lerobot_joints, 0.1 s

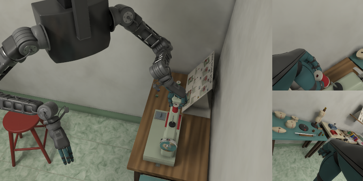R joints -16 57 -22 133 10 -63 55, 374 -258 270, 0 0 -100, 100 -1 0, 96, tips 15 -12 123, 21 106 124, 4 106 125, -13 107 122. L joints 13 44 -25 126 10 -104 77, 469 311 369, 2 0 -100, -71 -70 -1, 24, tips 15 -27 124, 23 -65 125, 6 -66 125, -11 -43 56. Torso joints 560. Base. Camera 1165 -375 1355, -62 39 -68, 52 85 2
{"right_j1.pos": -16.4, "right_j2.pos": 56.8, "right_j3.pos": -22.2, "right_j4.pos": 133.5, "right_j5.pos": 10.1, "right_j6.pos": -63.4, "right_j7.pos": 54.8, "right_grip.pos": 100, "right_thumb_x.pos": 15.0, "right_thumb_y.pos": -12.0, "right_thumb_z.pos": 123.1, "right_index_x.pos": 21.1, "right_index_y.pos": 105.7, "right_index_z.pos": 124.2, "right_middle_x.pos": 4.0, "right_middle_y.pos": 106.3, "right_middle_z.pos": 125.3, "right_ring_x.pos": -12.5, "right_ring_y.pos": 106.7, "right_ring_z.pos": 121.6, "left_j1.pos": 12.7, "left_j2.pos": 44.4, "left_j3.pos": -24.9, "left_j4.pos": 125.5, "left_j5.pos": 10.0, "left_j6.pos": -103.7, "left_j7.pos": 77.1, "left_grip.pos": 25, "left_thumb_x.pos": 14.6, "left_thumb_y.pos": -26.8, "left_thumb_z.pos": 124.0, "left_index_x.pos": 23.4, "left_index_y.pos": -65.0, "left_index_z.pos": 125.4, "left_middle_x.pos": 5.9, "left_middle_y.pos": -66.4, "left_middle_z.pos": 125.0, "left_ring_x.pos": -10.8, "left_ring_y.pos": -42.8, "left_ring_z.pos": 55.6, "t1.pos": 559.8, "forward.pos": 0.0, "left.pos": 0.0, "turn_left.pos": 0.0}

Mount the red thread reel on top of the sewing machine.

{"right_j1.pos": -16.4, "right_j2.pos": 56.8, "right_j3.pos": -22.2, "right_j4.pos": 133.4, "right_j5.pos": 10.2, "right_j6.pos": -63.3, "right_j7.pos": 54.8, "right_grip.pos": 100, "right_thumb_x.pos": 14.9, "right_thumb_y.pos": -12.0, "right_thumb_z.pos": 123.1, "right_index_x.pos": 21.1, "right_index_y.pos": 105.6, "right_index_z.pos": 124.3, "right_middle_x.pos": 3.9, "right_middle_y.pos": 106.3, "right_middle_z.pos": 125.3, "right_ring_x.pos": -12.6, "right_ring_y.pos": 106.7, "right_ring_z.pos": 121.6, "left_j1.pos": 14.2, "left_j2.pos": 42.6, "left_j3.pos": -26.5, "left_j4.pos": 124.2, "left_j5.pos": 8.8, "left_j6.pos": -104.0, "left_j7.pos": 77.2, "left_grip.pos": 10, "left_thumb_x.pos": 17.1, "left_thumb_y.pos": -42.8, "left_thumb_z.pos": 119.9, "left_index_x.pos": 22.1, "left_index_y.pos": -55.8, "left_index_z.pos": 122.9, "left_middle_x.pos": 5.8, "left_middle_y.pos": -60.1, "left_middle_z.pos": 122.8, "left_ring_x.pos": -10.3, "left_ring_y.pos": -42.7, "left_ring_z.pos": 56.0, "t1.pos": 560.0, "forward.pos": 0.0, "left.pos": 0.0, "turn_left.pos": 0.0}
